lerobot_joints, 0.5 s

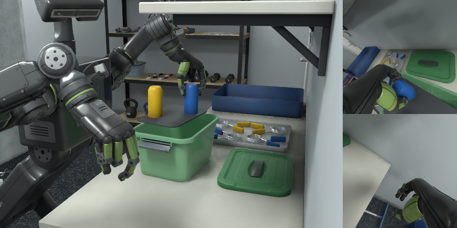R joints 129 88 -101 124 -98 85 -139, 393 -376 196, 0 0 -100, 100 -10 0, 24, tips 15 27 124, 23 66 126, 6 66 125, -10 40 66, -22 39 59. L joints 143 31 -110 120 104 -95 129, 383 129 241, 3 -11 -99, -67 -74 6, 36, tips 14 -20 124, 23 -72 125, 5 -72 125, -10 -43 56, -22 -42 51. Torso joints 352. Base. Camera 711 -925 487, -34 90 -28, 94 35 0
{"right_j1.pos": 128.7, "right_j2.pos": 87.8, "right_j3.pos": -100.8, "right_j4.pos": 123.9, "right_j5.pos": -97.6, "right_j6.pos": 84.8, "right_j7.pos": -138.7, "right_grip.pos": 25, "right_thumb_x.pos": 14.8, "right_thumb_y.pos": 27.1, "right_thumb_z.pos": 124.3, "right_index_x.pos": 23.3, "right_index_y.pos": 66.3, "right_index_z.pos": 125.7, "right_middle_x.pos": 5.9, "right_middle_y.pos": 66.4, "right_middle_z.pos": 125.3, "right_ring_x.pos": -9.9, "right_ring_y.pos": 40.1, "right_ring_z.pos": 66.3, "right_little_x.pos": -21.7, "right_little_y.pos": 39.1, "right_little_z.pos": 59.4, "left_j1.pos": 143.0, "left_j2.pos": 30.6, "left_j3.pos": -109.7, "left_j4.pos": 120.3, "left_j5.pos": 104.1, "left_j6.pos": -94.9, "left_j7.pos": 128.5, "left_grip.pos": 38, "left_thumb_x.pos": 14.2, "left_thumb_y.pos": -20.5, "left_thumb_z.pos": 124.0, "left_index_x.pos": 23.4, "left_index_y.pos": -72.2, "left_index_z.pos": 125.1, "left_middle_x.pos": 5.3, "left_middle_y.pos": -71.7, "left_middle_z.pos": 124.7, "left_ring_x.pos": -10.2, "left_ring_y.pos": -42.9, "left_ring_z.pos": 56.2, "left_little_x.pos": -21.9, "left_little_y.pos": -41.8, "left_little_z.pos": 51.1, "t1.pos": 352.3, "forward.pos": 0.0, "left.pos": 0.0, "turn_left.pos": 0.0}

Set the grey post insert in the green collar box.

{"right_j1.pos": 128.7, "right_j2.pos": 87.8, "right_j3.pos": -100.8, "right_j4.pos": 123.9, "right_j5.pos": -97.6, "right_j6.pos": 84.8, "right_j7.pos": -138.8, "right_grip.pos": 26, "right_thumb_x.pos": 14.6, "right_thumb_y.pos": 26.9, "right_thumb_z.pos": 124.3, "right_index_x.pos": 23.3, "right_index_y.pos": 66.5, "right_index_z.pos": 125.7, "right_middle_x.pos": 5.9, "right_middle_y.pos": 66.6, "right_middle_z.pos": 125.4, "right_ring_x.pos": -10.0, "right_ring_y.pos": 40.1, "right_ring_z.pos": 66.5, "right_little_x.pos": -21.5, "right_little_y.pos": 39.1, "right_little_z.pos": 59.3, "left_j1.pos": 142.5, "left_j2.pos": 31.2, "left_j3.pos": -111.3, "left_j4.pos": 120.3, "left_j5.pos": 103.2, "left_j6.pos": -95.8, "left_j7.pos": 130.8, "left_grip.pos": 22, "left_thumb_x.pos": 17.9, "left_thumb_y.pos": -54.9, "left_thumb_z.pos": 111.9, "left_index_x.pos": 21.4, "left_index_y.pos": -53.3, "left_index_z.pos": 120.1, "left_middle_x.pos": 5.2, "left_middle_y.pos": -54.8, "left_middle_z.pos": 118.7, "left_ring_x.pos": -10.4, "left_ring_y.pos": -43.1, "left_ring_z.pos": 56.1, "left_little_x.pos": -21.5, "left_little_y.pos": -41.8, "left_little_z.pos": 51.2, "t1.pos": 352.4, "forward.pos": -0.1, "left.pos": 0.3, "turn_left.pos": 0.0}
